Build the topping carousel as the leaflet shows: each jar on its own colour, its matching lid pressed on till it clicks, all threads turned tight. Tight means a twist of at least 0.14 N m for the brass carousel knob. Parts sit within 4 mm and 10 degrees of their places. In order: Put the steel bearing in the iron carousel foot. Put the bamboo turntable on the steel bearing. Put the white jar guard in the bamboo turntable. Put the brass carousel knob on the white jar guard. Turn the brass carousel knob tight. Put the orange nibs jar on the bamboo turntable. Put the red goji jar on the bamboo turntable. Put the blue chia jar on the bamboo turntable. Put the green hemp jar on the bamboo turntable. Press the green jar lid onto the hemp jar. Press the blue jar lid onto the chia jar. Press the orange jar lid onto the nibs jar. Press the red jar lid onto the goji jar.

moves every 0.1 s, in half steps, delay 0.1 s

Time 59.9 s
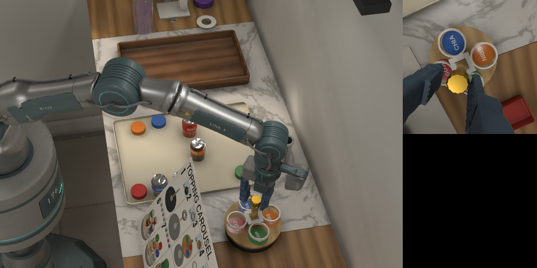C549 R554857506501600499598499478038e463769524

R494498517502384500500
R490496515502384500500
R487496512500384500500
R485498512500384500500
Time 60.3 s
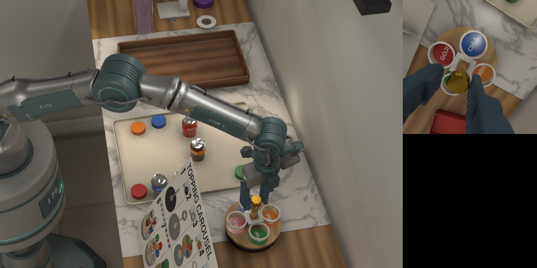C549 R553858510502600500579499562038e461766525

R483498509500384500500
R483496506500384500500
R482496502501384502500
R480498499500384502500
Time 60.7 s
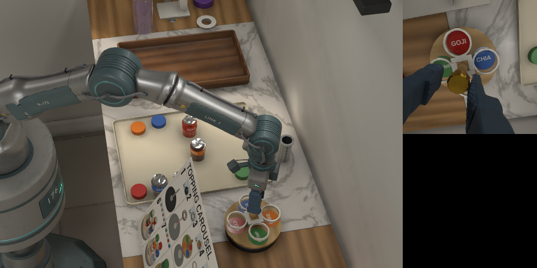C549 R550858511502600501513499599038e460763526

R480498494500384500500
R482496490500384500500
R487496487500384500500
R488498486499384501500
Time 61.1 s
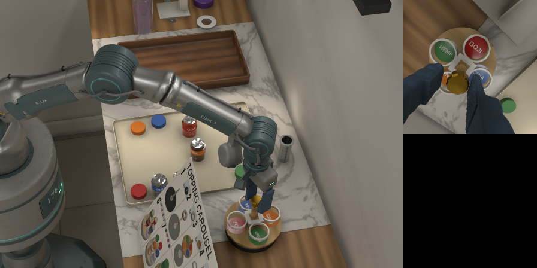C549 R547857510501600502424499565038e458760525

R491498487498384501500
R496498484500384500500
R499498484500384500500
R501498484500384500500
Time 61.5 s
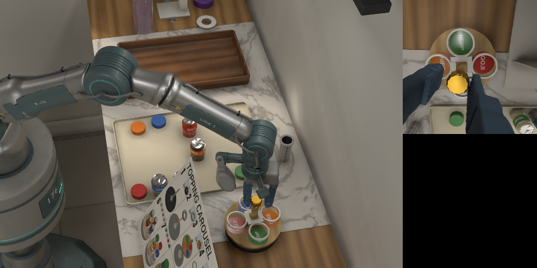C549 R546858506499600501401499483038e458761523

R506496487500386500500
R508496490498394499500
R510498495498410499462
R504498499500446500500
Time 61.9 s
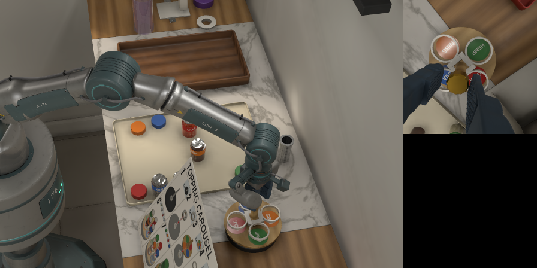C549 R547858504499600500439499421038e459763523

hold
hold
R497496499499500498500
hold
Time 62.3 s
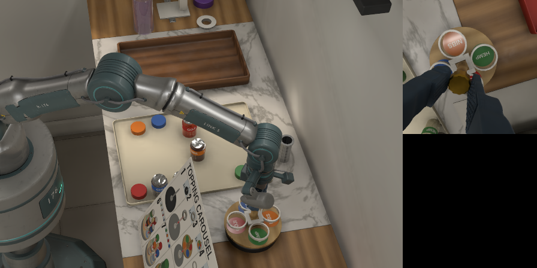C549 R548858504499600500459499409028e460764523

hold
hold
R494496501500530500500
R491496504500562500500
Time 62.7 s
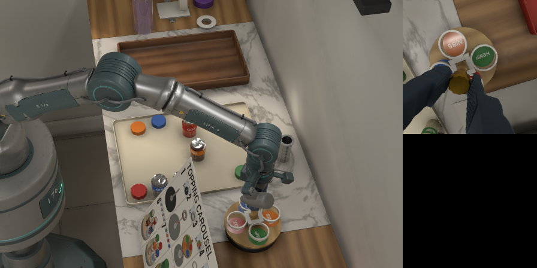C549 R548858504499600500452499412028e460764523

R489496506500588500500
R490496510500606500500
R492496512500614500500
R495496513501616498500
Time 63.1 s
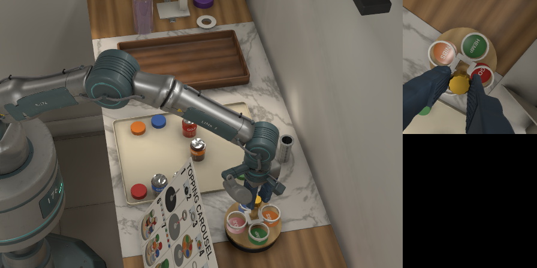C549 R546858506499600501405499469028e459762523

R498496514501616498500
R501496512500616500500
R503496512500616500500
R506496511499618498500
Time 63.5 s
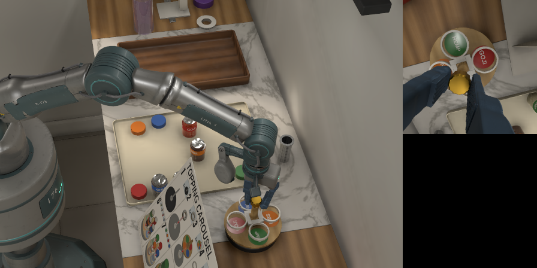C549 R547858509500600501416499554028e459761525

R508496509500618500500
R509496506501616499500
R511496502499616497500
R511496500501616498500
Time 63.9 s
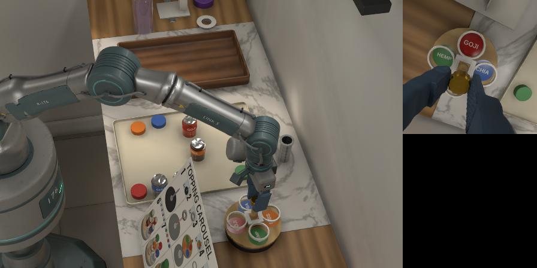C549 R549858511501600501489499599028e460763526

R510496497500616498500
R509496493500616498500
R508496491499616498500
R507496489499616498500
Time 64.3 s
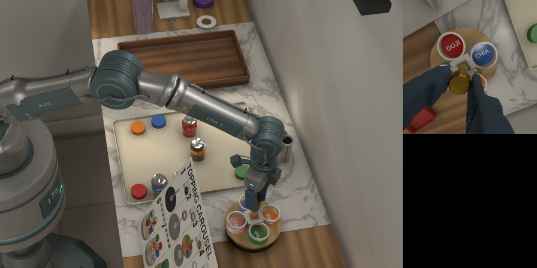C549 R552858510501600501561499579028e461765525

R503496486499616499500
R500496486498616499500
R498496484498616499500
R494496485498616500500
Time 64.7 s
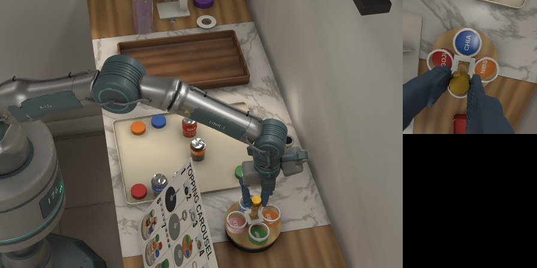C549 R553858507501600500600499492028e462768524

R491496487498616500500
R490496488498616501500
R487496489497616499500
R485496492497614500500
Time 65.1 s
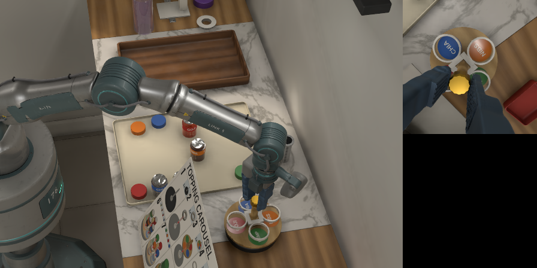C549 R552858505500600500566499425028e462768523

R486496495500596500500
R488496497500574500510
R492496498498542500500
hold
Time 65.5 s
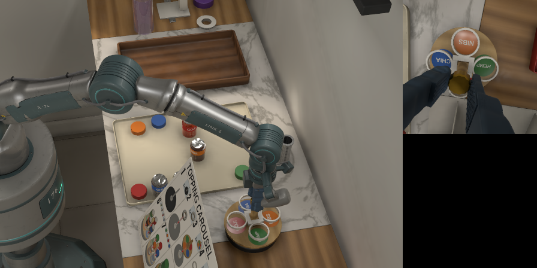C549 R550858504500600500506500400035e461766522

R498498502
R498498502500496502500
R500498498500480500500
R504498496500458500500
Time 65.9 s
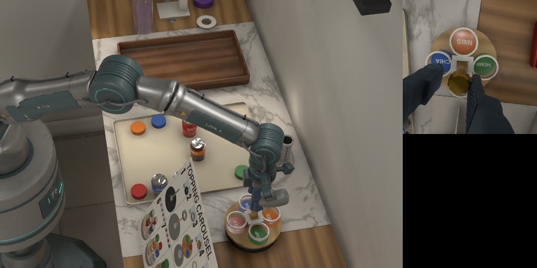C549 R550858504499600499507499400038e461766523

R506498501500426500500
R511498506500398500500
R511496511500386500500
R508498513500384500500
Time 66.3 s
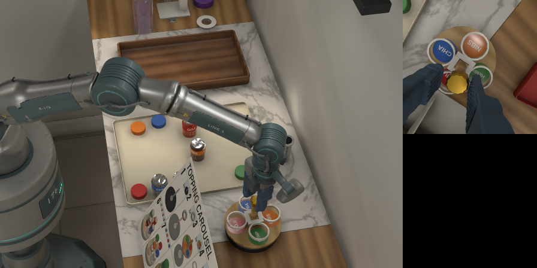C549 R553858504500600499572499430038e462768523

R504498516500384500500
R501496518500384500500
R499496517500384500500
R496496517500384500500
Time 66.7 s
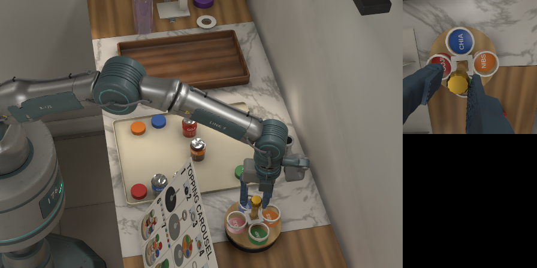C549 R554858507501600499600499500038e462768524

R490498515500384500500
R487498512500384500500
R485498512502384501500
R485496510501384501500
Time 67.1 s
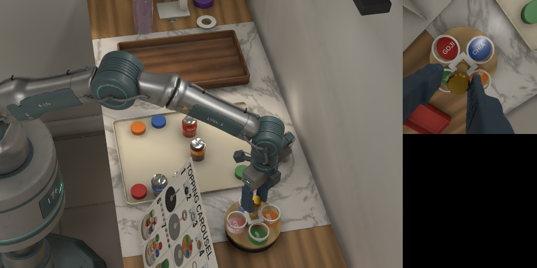C549 R552858511502600501554498584038e461765526

R482496505500384500500
R481496501500384500500
R480498499498384502500
R482498494498384502500
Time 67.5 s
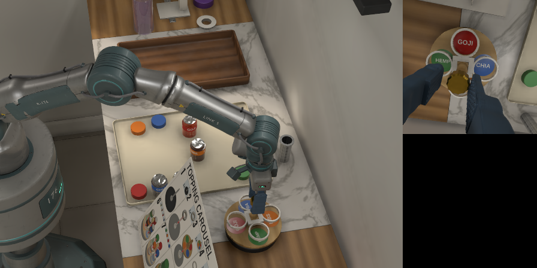C549 R549858511501600502480499598038e459762526

R483498493500384500500
R485496489500384500500
R487496485500384500500
R492498484500384500500
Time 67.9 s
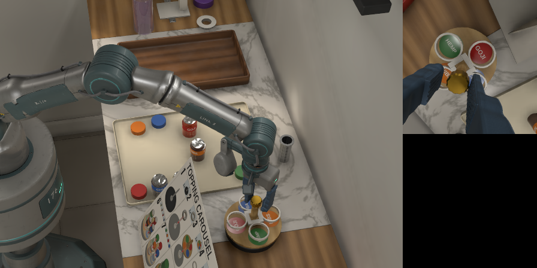C549 R546858509500600501412500547038e458760525

R496498484500384500500
R499498484498384500500
R503498484498384500500
R504498487500386500500
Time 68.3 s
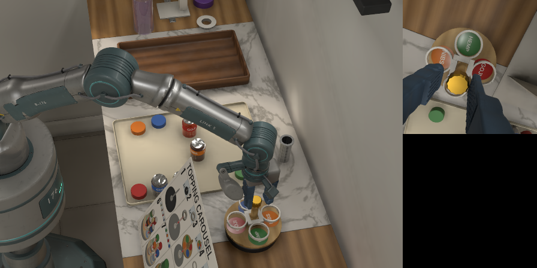C549 R546858505499600501412500452038e459762523

R508496490500394500500
R510496495500410500462
R506498501500446500500
hold
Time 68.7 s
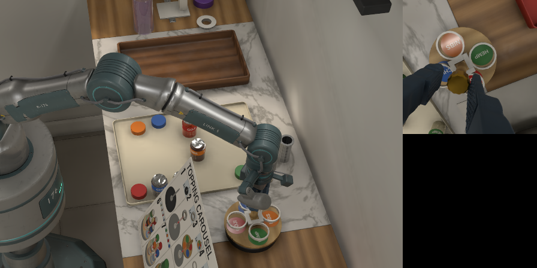C549 R548858504499600500459500409037e460764522

R498496501499498498500
hold
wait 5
R496494500
hold
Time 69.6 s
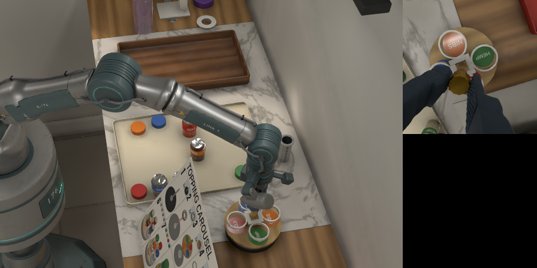C549 R548858504499600500460500409028e460764522

hold
R495494502500530500500
R491494504500562500500
R490494508500588500500
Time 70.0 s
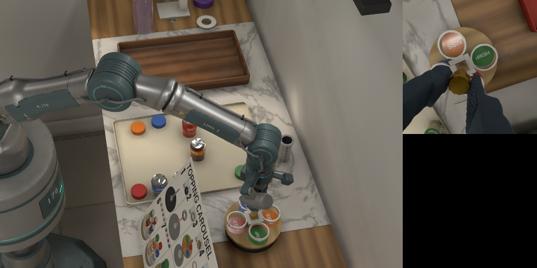C549 R548858504499600500446500416028e459763523

R490494510500606500500
R492494512500614500500
R495494513500616500500
R498494514501616498500
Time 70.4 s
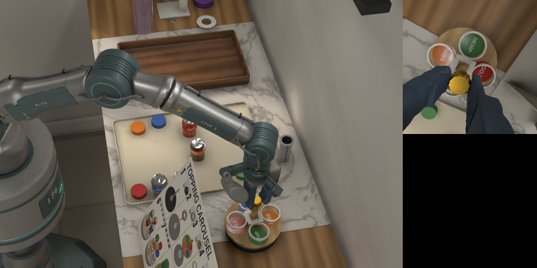C549 R546858506499600501405500470028e459762523

R501494514500616498500
R504494514500616500500
R506494511500616500500
R508494509499616498500
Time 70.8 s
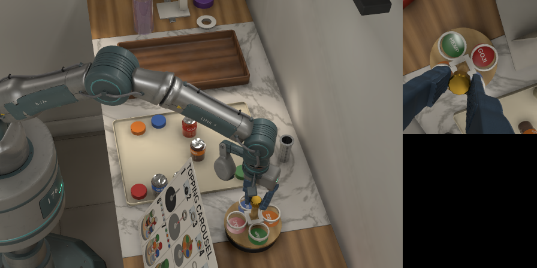C549 R547858510500600501423499563028e459761525

R510494507500616497500
R510494504501616498500
R510494501501616498500
R510494497500616498500
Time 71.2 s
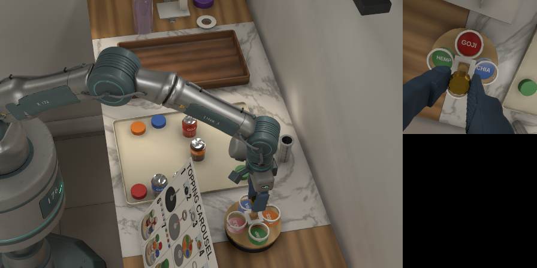C549 R549858511501600501489499599028e460763526

R510494495500616498500
R508494491499616498500
R505494490499616498500
R505494487499616499500
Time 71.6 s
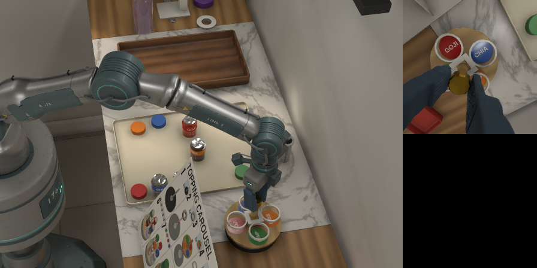C549 R552858510501600500577499564028e462766525

R502494487498616499500
R499494487498616499500
R496494487498616500500
R491494487498616500500
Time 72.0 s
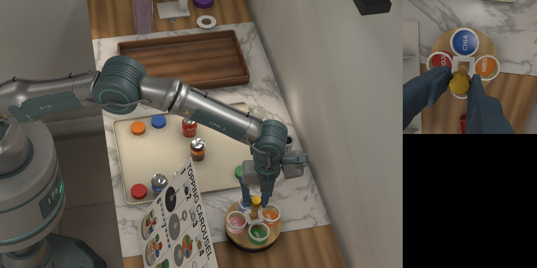C549 R553858507501600500598499481028e462768524

R488494489498616501500
R486494492498616501500
R486494494499614501500
R486494495500598500500
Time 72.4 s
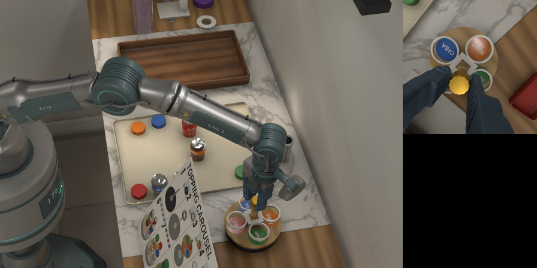C549 R551858504500600500548500412028e461767523

R487494499498574499510
R492494500500540500500
R496494502500514500500
hold
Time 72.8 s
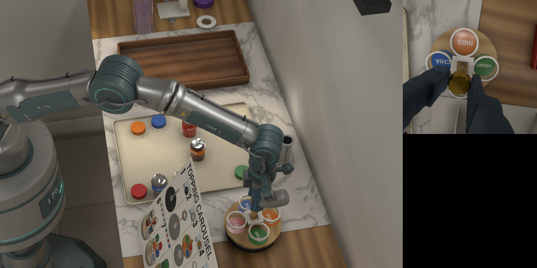C549 R550858504500600500505500400037e461765522

R498500500500496502500
R500500498500480502500
R504498498500460500500
R506498501500428500500
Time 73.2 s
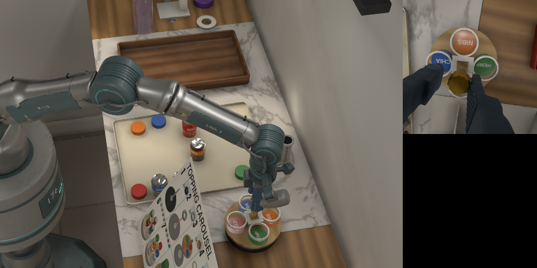C549 R550858503499600500514500401038e461767522

R509498506500402500500
R509498510500392500500
R509496513500390500500
R506496514500388500500
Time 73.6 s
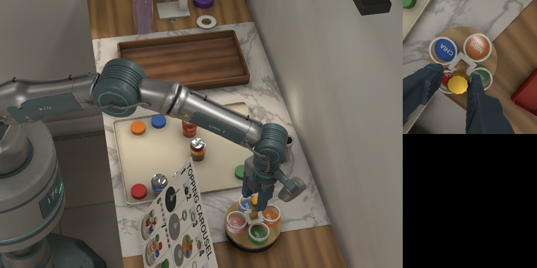C549 R553858505500600499577500436038e463769523

R503498515500388500500
R500498515502390499500
R494498515502390500500
R491498514500388500500
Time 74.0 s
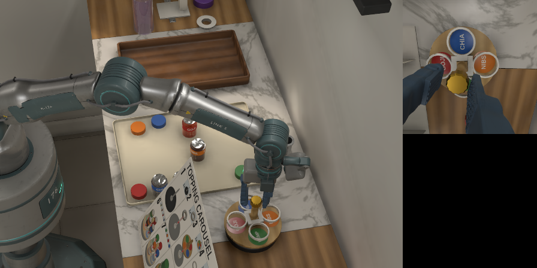C549 R554858508501600499599499515038e463768525

R490496514500390500500
R488496510500398500500
R486498504500414500462
R489498502500450500500
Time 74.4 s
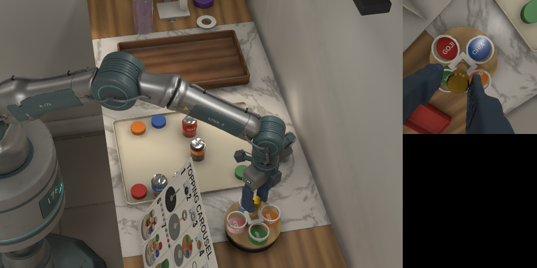C549 R552858510502600500565499576038e461766526

R494496501500482500500
hold
hold
hold
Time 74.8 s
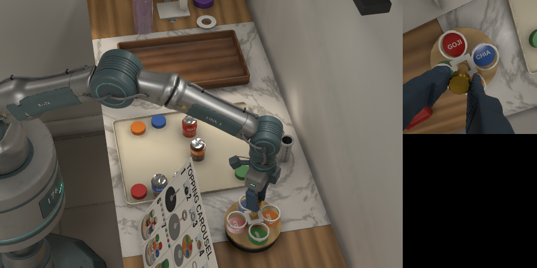C549 R551858511502600500546499589028e461764526

R499496498500530500500
R502494495501562497500
R502494492499588498500
R502494487499606498500
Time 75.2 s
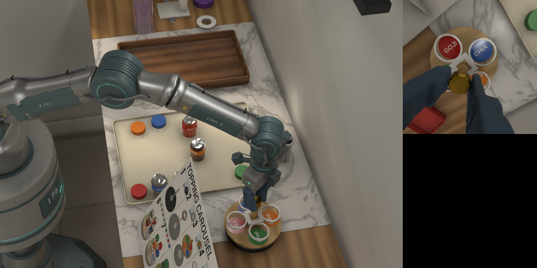C549 R553858510502600499577499563028e461765525

R500494487500614497500
R498494486498616499500
R494496484498616499500
R491494486500616498500
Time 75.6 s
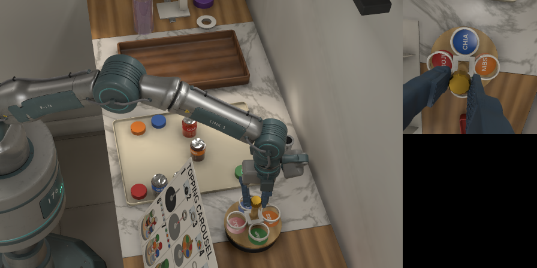C549 R553858507501600499600499493028e462767525

R489496486500616498500
R486496488498614501500
R486496490498598501500
R487494493497576500500
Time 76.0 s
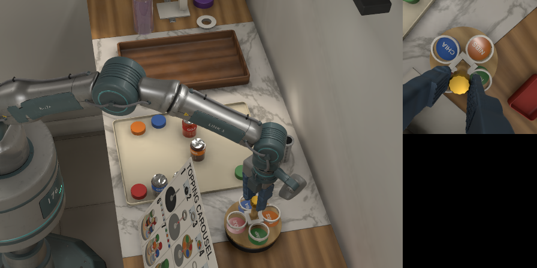C549 R552858504500600499555499416029e462767523

R489496498497544501500
R495496502500516500500
hold
hold
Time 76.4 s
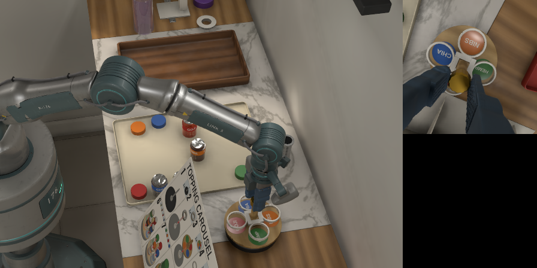C549 R551858504499600498538499407029e461767523

hold
hold
R497498501500502500513
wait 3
R497488501
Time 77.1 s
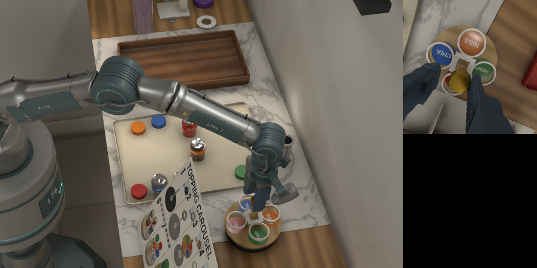C549 R551858504499600498537499407042e462767523

R499470497
R499444497
R496422498
R489418517503498497515
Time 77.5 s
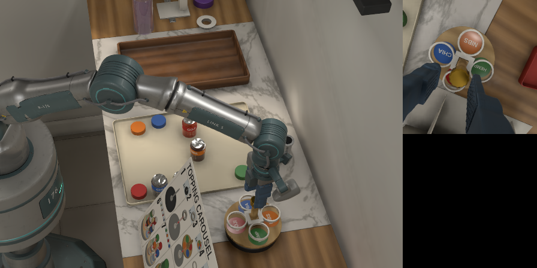C549 R551850503499600498537499407042e460764523

R474434543506494490500
R459464568509490484500
R452494582510488482500
R451518585512488483500
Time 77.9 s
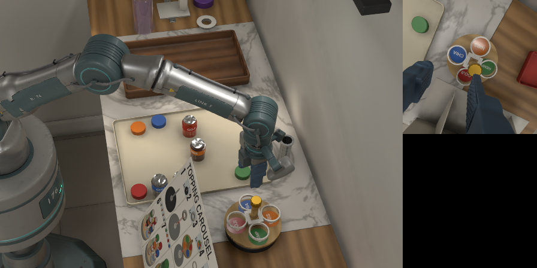C549 R546839512506600502541500409057e451751527

R452530586513488482500
R451532585512488481500
R449530584512488481500
R450528585512488482500
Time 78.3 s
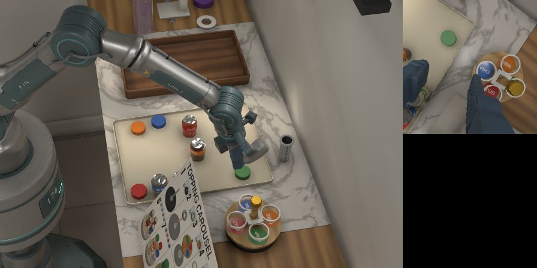C549 R534846533521597513550501413057e438735534

R453530584513488482500
R452530585513488482500
R450530584514488483500
R451530578511488483500
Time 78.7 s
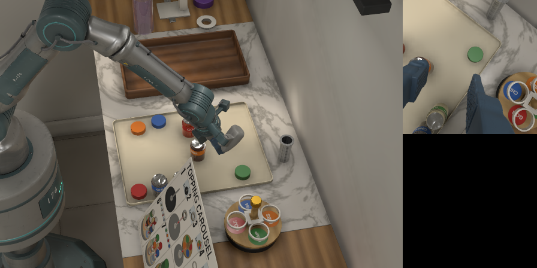C549 R526852549531592522557501418057e433732538

R456534572510490485500
R465540559510492487500
R476546537506494492500
R486546520504496495500
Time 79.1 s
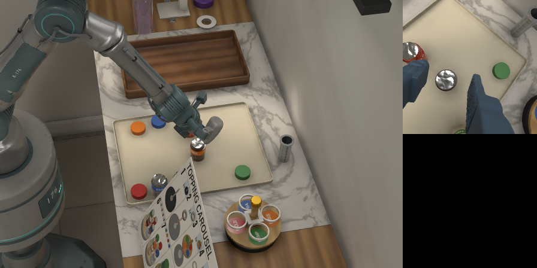C549 R516862566540586531563499422057e433732543

R492536509
R496522502
hold
R498500499
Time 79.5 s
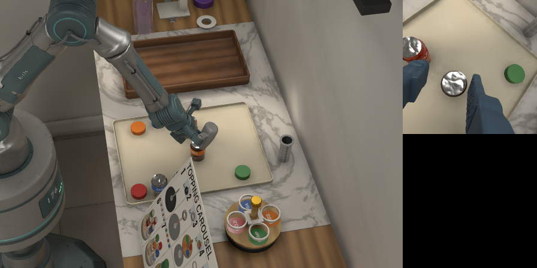C549 R515869568541585533564499423057e437735544

hold
hold
hold
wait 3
R504510501
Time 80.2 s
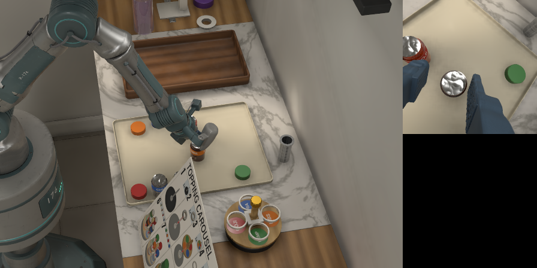C549 R515869568541585533564499423057e437735544

R512524505501500498500
R510532503
R502534501
R497526500
